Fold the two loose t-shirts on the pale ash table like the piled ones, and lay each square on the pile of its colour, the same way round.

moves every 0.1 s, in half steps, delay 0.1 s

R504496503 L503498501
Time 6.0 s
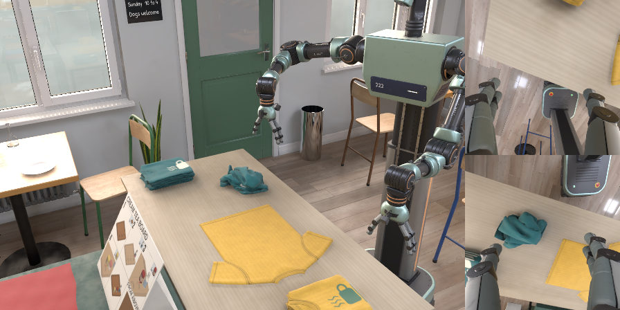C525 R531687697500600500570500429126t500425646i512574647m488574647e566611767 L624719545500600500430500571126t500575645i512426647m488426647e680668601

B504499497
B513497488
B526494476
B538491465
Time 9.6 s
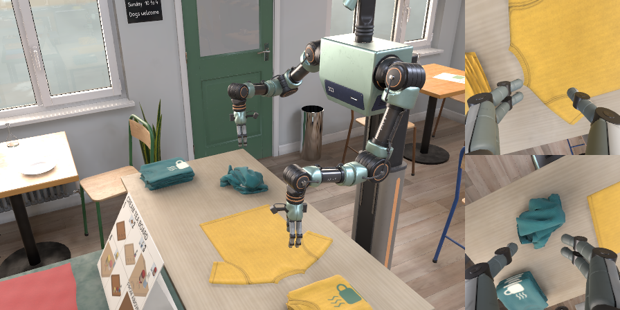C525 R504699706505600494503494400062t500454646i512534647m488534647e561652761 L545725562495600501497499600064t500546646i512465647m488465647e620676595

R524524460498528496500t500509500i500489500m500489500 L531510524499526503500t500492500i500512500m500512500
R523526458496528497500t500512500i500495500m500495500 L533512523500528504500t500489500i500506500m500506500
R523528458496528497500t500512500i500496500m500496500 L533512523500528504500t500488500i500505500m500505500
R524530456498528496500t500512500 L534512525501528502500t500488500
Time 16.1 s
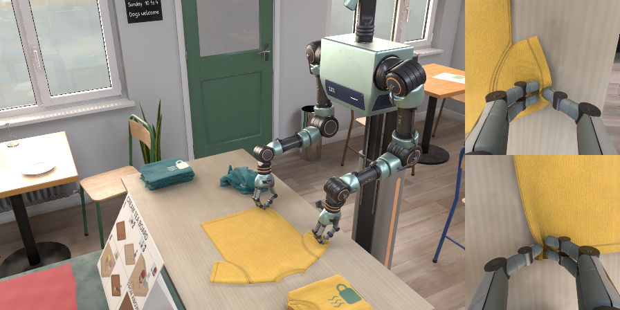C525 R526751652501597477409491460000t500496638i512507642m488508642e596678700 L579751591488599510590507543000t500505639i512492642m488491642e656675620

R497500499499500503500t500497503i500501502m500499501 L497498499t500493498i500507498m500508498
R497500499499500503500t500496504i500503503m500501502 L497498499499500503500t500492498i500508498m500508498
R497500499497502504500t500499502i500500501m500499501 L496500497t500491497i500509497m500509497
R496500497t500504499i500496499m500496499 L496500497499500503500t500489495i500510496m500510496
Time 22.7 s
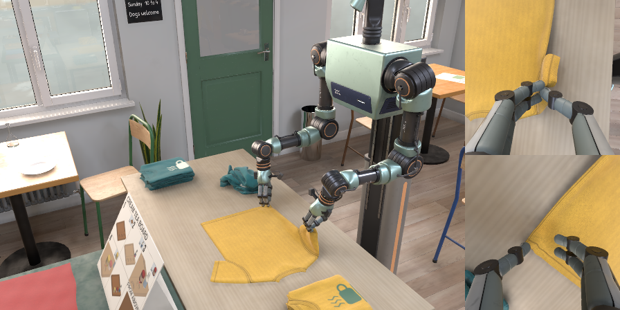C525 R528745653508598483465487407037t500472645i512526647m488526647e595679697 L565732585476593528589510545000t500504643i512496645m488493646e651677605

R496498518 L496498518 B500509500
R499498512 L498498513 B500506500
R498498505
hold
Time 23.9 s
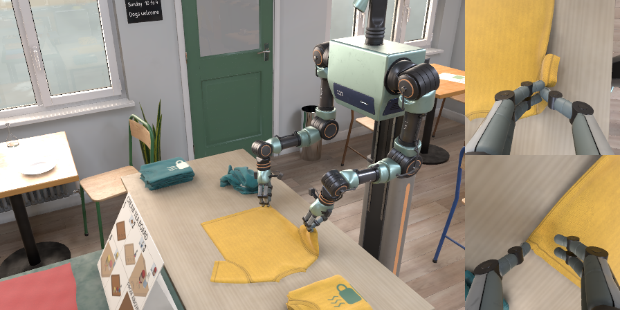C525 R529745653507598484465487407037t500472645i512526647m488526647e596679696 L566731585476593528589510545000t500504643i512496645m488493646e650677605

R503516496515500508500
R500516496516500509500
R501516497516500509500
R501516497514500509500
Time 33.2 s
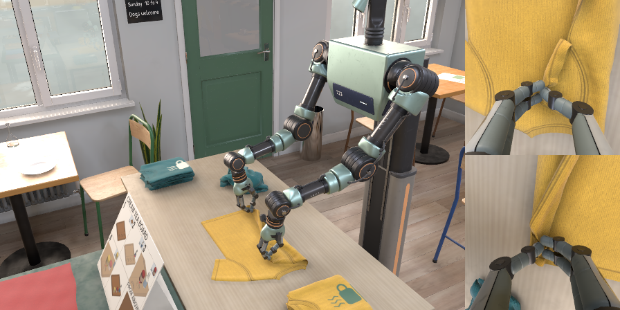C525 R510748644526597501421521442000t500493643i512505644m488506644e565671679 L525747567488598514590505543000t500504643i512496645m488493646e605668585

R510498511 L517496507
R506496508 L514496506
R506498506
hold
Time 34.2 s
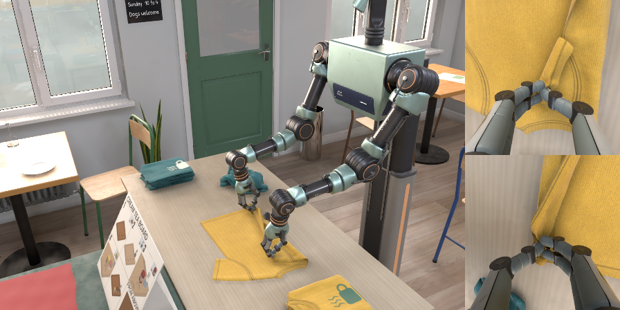C525 R512748646526597501421522442000t500493643i512505644m488506644e566672680 L528747568488598514590505542000t500504643i512496645m488493646e608669586

R495496498t500490502i500512502m500511502 L495496498t500512502i500488501m500491500
R495496498t500485503i500516502m500515502 L495496496t500518503i500483501m500486501
R496496497t500483503i500516502m500516502 L495496496t500519503i500483501m500485501
R496496497t500491502i500509501m500509501 L496496497t500510502i500491501m500491501
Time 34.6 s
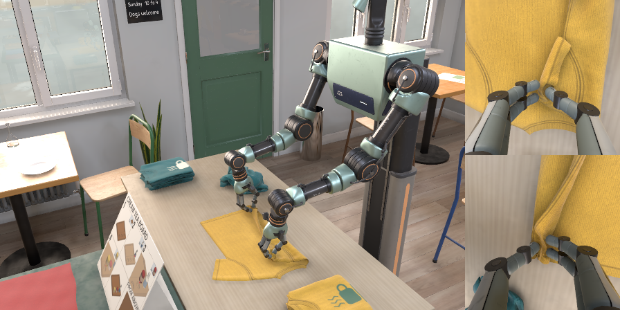C525 R510747646526597501421522442020t500481645i512518646m488518646e565671680 L527746567488598514590505542020t500519645i512482646m488482646e606669585

R496496497t500497500i500503500m500503500 L497496499m500497500
R496494497 L496496497
R496496497 L496496497t500499500
R496496497t500498500i500501500m500501500 L495494498t500501499i500499500m500499500
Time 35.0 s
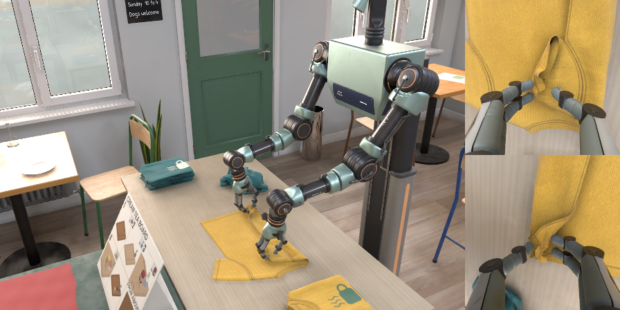C525 R509747645526597501421522442026t500478645i512521646m488521647e563670679 L525746567488598514590505542027t500523646i512479647m488479646e605668585

R491494496499504503500 L492492497501500502500
R486490494499508507500t500496500i500504500m500504500 L487490493501500506500t500503500i500497500m500496500
R482486491497510511500 L485486490501498506500i500497500m500497500
R481484490498512513500t500497500i500504500m500504500 L484484491502498508500t500503500i500496500m500496500
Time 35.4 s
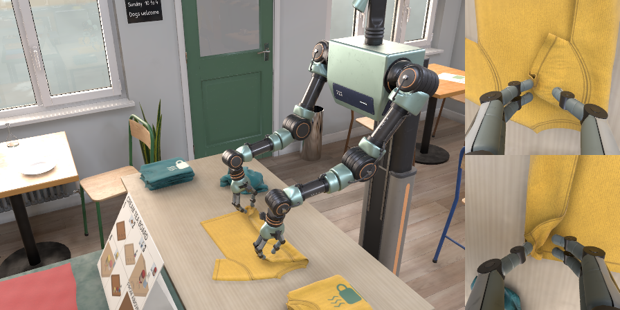C525 R507746644523597499419519445031t500475645i512523647m488523647e563670679 L523745566486598514590507543030t500524645i512477647m488477646e604667584

R479480491496512514500i500502500m500502500 L482478491498498510500m500498500
R481476490495512512500 L485474492498498513500
R485472492495510512500 L489470497496498514500t500501500
R488468495497508511500 L495470498494498514500
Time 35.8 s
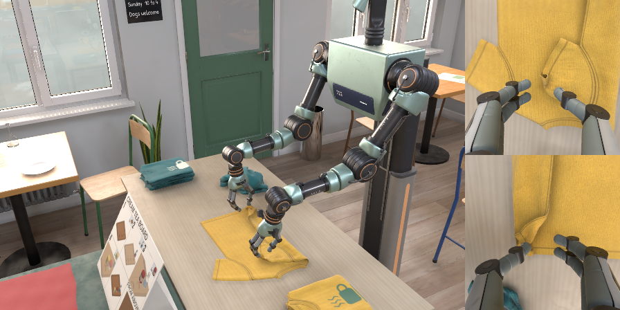C525 R502741642513599494413509452036t500473645i512526647m488526647e565671680 L519740564478597513589515544036t500527645i512474647m488474646e606668584

R491464496497508511500 L497468499494498514500
R494466497496508509500 L500470500495496512500
R495470496497508508500 L500478500
R496476497497506506500 L500490500497500504500
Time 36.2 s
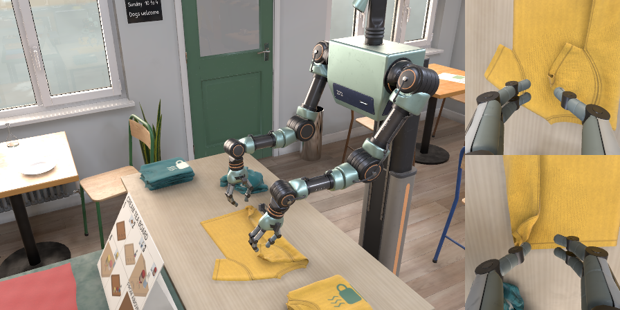C525 R500734641506599491410502457036t500473645i512526647m488526647e568672681 L518734564470595509586523545036t500527645i512474647m488474646e610670587

R497484499
hold
L503498501
hold
hold
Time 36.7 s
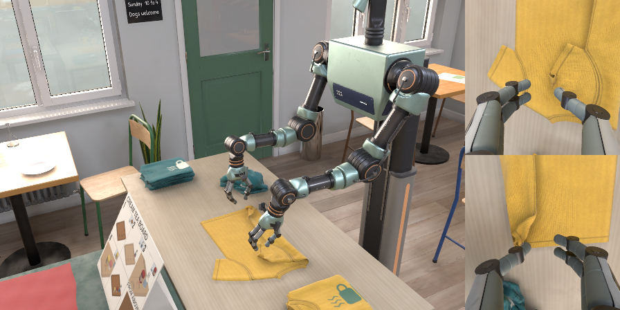C525 R499733640505599490409500458036t500473645i512526647m488526647e568673681 L518734563469595508586524545036t500527645i512474647m488474646e610670588

hold
R513502500499504503500t500494500i500506500m500506500
R524506499497508506500
R534508500496512509500
R537508501494516510500
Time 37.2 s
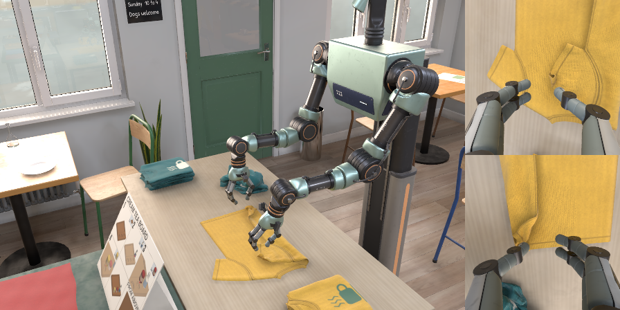C525 R502734640501599489408497462045t500468645i512530647m488530647e574675682 L518734563469595508586524545036t500527645i512474647m488474646e610671588

R538510500492518511500
R538514500492518511500
R536518499493518513500
R532522501493518513500
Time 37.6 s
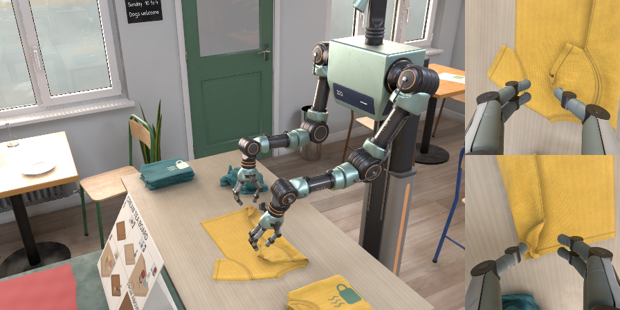C525 R509736640492598484404488474047t500467645i512532647m488532647e587677684 L518734564469595508586524545036t500527645i512474647m488474646e610670588

R523524501492518511500
R515524503494514510500
R509528504497508506500
R504530503
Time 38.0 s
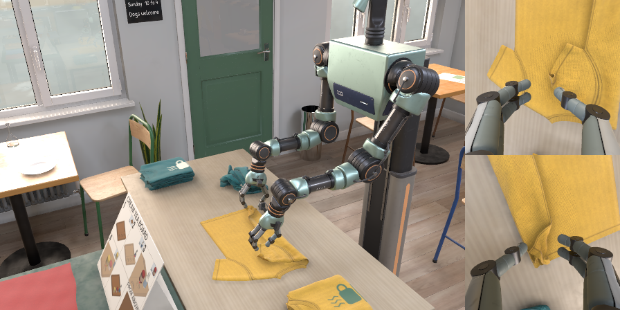C525 R513742640482597481403480486047t500467645i512532647m488532647e595678686 L518734563469595508586524545036t500527645i512474647m488474646e610670587

R499526503
R495520503
R488510507
R481504508
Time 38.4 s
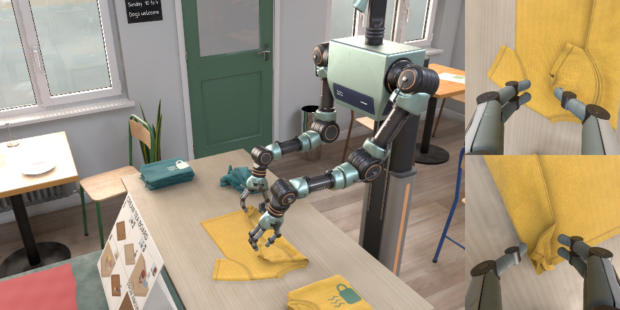C525 R512747641482597481403479486047t500467645i512532647m488532647e593678687 L518734563469595508586524545036t500527645i512474647m488474646e610670587

R477500508
R476498506
R476498506
R479500507
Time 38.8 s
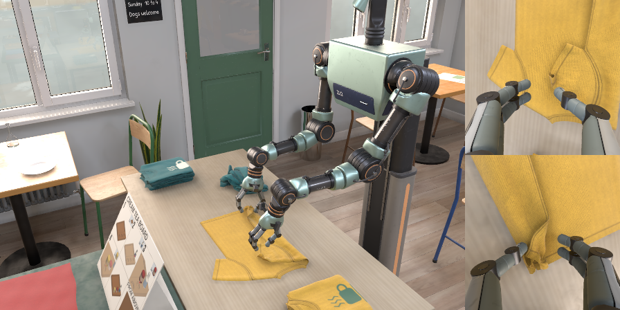C525 R508747642482597481403479486048t500467645i512532647m488532647e589678688 L518734563469595508586524545036t500527645i512474647m488474646e610670588

R476498506
R476498506
R475498504
R478500505
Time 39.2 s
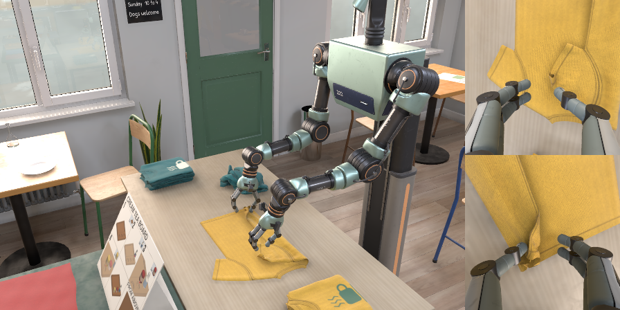C525 R502747643482597481403479486048t500467645i512532647m488532647e584678689 L518734563469595508586524545036t500527645i512474647m488474646e610670588

R475498504
R475498504
R477498503
R477498503
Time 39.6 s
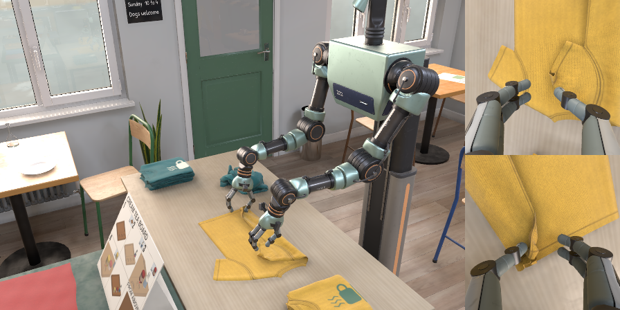C525 R496748644482597481403479486048t500467645i512532647m488532647e577676689 L518734563469595508586524545036t500527645i512474647m488474646e610670588

R477498503
R476494501500502500500
R480486501499504498500
R484472499500506496500
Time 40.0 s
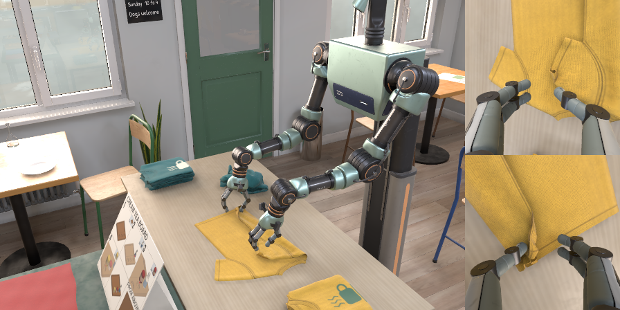C525 R491747644482597481403480487048t500467645i512532647m488532647e572675688 L518734563469595508586524545036t500527645i512474647m488474646e610670588

R486462499501506493500
R485458497503508492500
R486460499503508492500
R488466499502506495500
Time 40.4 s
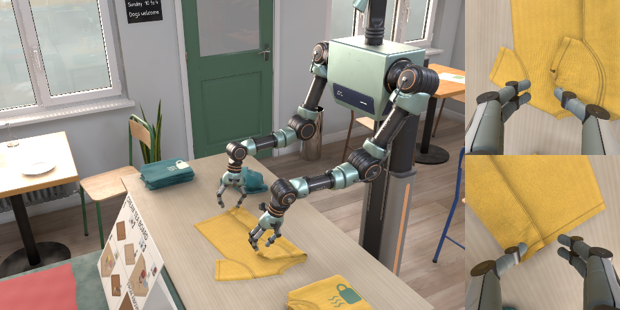C525 R488740644486598483401485492048t500467645i512532647m488532647e567673687 L518734563469595508586524545036t500527645i512474647m488474646e610670588

R493480499
R498490501
hold
R503498501
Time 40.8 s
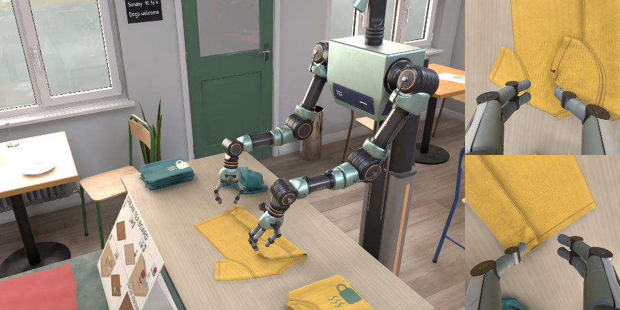C525 R486737644488598483401487494048t500467645i512532647m488532647e566673687 L518734563469595508586524545036t500527645i512474647m488474646e610671588

hold
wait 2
R504498498
hold
hold
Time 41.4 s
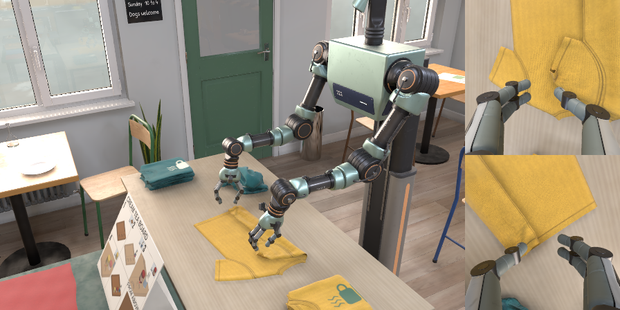C525 R486737644488598483401487494048t500467645i512532647m488532647e566673687 L518734563469595508586524545036t500527645i512474647m488474646e610670588

hold
B503498501
B511492505
B523483510
B535475515
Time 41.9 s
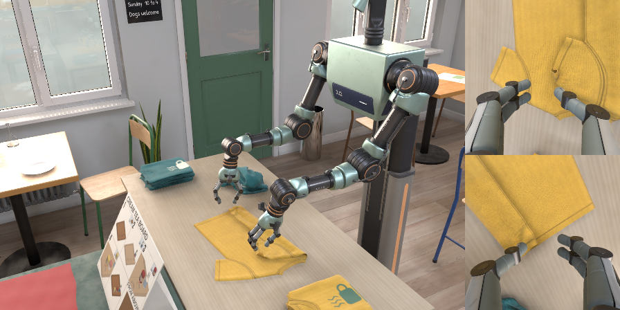C525 R483736643487598483401486492048t500467645i512532647m488532647e560673686 L515733563468595508585525546036t500527645i512474647m488474646e606670588

B544468519
B550465522
B551464522
B549466521
